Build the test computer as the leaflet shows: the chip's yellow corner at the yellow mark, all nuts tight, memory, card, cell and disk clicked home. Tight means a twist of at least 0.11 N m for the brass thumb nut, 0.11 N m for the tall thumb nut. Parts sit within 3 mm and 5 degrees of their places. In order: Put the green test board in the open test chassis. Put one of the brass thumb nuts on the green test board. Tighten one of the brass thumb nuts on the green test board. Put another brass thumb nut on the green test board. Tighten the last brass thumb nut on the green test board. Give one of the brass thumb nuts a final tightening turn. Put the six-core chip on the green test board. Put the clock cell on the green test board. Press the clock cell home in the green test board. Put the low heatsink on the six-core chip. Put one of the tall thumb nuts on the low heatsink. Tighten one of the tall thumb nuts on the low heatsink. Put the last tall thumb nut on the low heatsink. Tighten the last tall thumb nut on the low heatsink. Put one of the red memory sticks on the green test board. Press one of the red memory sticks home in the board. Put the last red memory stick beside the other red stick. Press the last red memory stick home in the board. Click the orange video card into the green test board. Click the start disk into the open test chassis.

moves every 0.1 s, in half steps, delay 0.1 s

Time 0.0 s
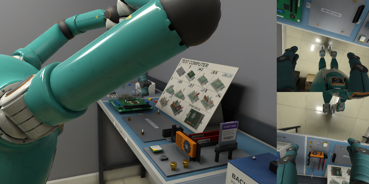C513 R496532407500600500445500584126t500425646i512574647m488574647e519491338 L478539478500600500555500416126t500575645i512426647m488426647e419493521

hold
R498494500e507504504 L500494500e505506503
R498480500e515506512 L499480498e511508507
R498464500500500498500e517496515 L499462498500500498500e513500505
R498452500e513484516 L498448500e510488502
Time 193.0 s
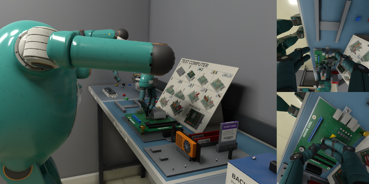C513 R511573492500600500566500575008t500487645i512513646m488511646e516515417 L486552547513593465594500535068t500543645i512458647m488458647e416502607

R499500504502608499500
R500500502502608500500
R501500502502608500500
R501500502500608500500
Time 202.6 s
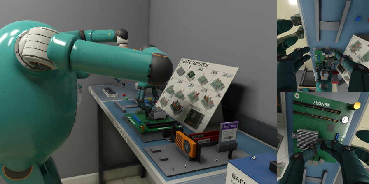C513 R512573493500600500412500452007t500487645i512511647m488511646e516522418 L486552547513593465594500535068t500543645i512458647m488458647e416502607

R499498498500608500500
R499498498502608499500
R499500498502608499500e500504498
R498498500500608500500
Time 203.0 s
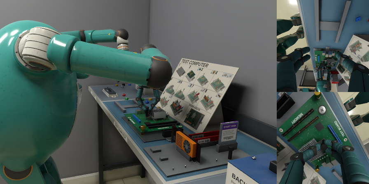C513 R512573492500600500405500532007t500487645i512511647m488511646e515525418 L486552547513593465594500535068t500543645i512458647m488458647e416502607

R498498500500608500500
R498498500500602500500
R498498500500562500500
R498500500500522500500
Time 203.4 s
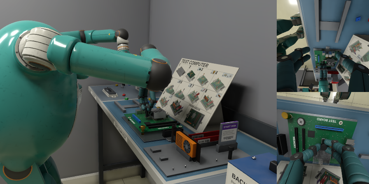C513 R512573492500600500457500590007t500487645i512511647m488511646e515527418 L486552547513593465594500535068t500543645i512458647m488458647e416503607

hold
hold
R500498500500496500500t500507497i500495498m500495498
R500498500500490500500t500499500i500499500m500499500
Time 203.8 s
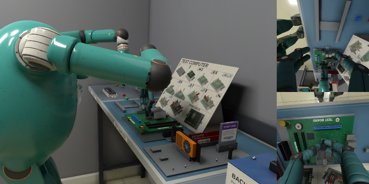C513 R512573492500600500466500594007t500487645i512511647m488511646e515527418 L486552547513593465594500535068t500543645i512458647m488458647e416503607

R500498500500476500500t500498500i500501500m500502500
R500500500500456500500t500498500i500503500m500503500
R500500500500430500500t500497500i500504500m500504500
R502500500500408500500t500495500i500505500m500506500
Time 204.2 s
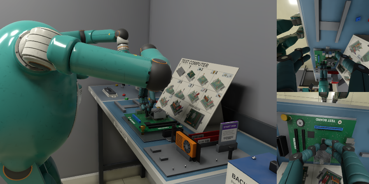C513 R512573492500600500448500585012t500484646i512513647m488513647e515526418 L486552547513593465593500535068t500543645i512458647m488458647e416503607

R501500502500398500500t500496500
R501500502498398500500t500498500m500503500
R501500502498396501500m500501500
R501498502500396502500
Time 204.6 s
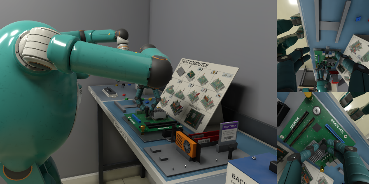C513 R512573492500600500404500528021t500480646i512518647m488519647e516524418 L486552547513593465594500535068t500543645i512458647m488458647e416503607

R500500502500396500500
R498500501500396500500
R500500502500396500500
R500500502500396500500
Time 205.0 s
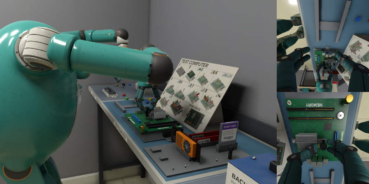C513 R512573493500600500412500452021t500480646i512518647m488519647e516521418 L486552547513593465594500535068t500543645i512458647m488458647e417503607

R498500500498396500500
R498498500498396500500
R498500501500396502500
R498500501500396502500
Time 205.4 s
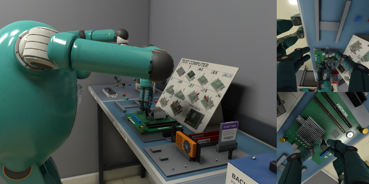C513 R511573493500600500473500404021t500480646i512518647m488519647e516519418 L486552547513593465594500535068t500543645i512458647m488458647e416503607

R498500500500396500500
R498500500500396500500
R499500498498396500500
R500500498498396500500
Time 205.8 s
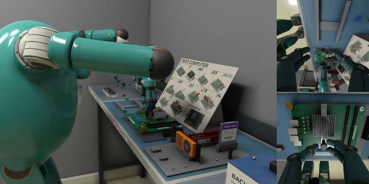C513 R511573493500600500550501413021t500480646i512518647m488519647e516518418 L486552547513593465594500535068t500543645i512458647m488458647e416503607

R500500498500394502500
R500500498500396502500
R499498498500396500500
R499498498500396500500
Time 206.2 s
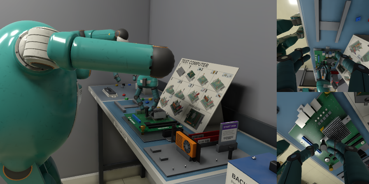C513 R511573492500600500597500475021t500480646i512518647m488519647e517516418 L486552547513593465594500535068t500543645i512458647m488458647e416503607

R500500498500398500500
R500500498498396500500
R500500498498394501500
R502500500498394501500
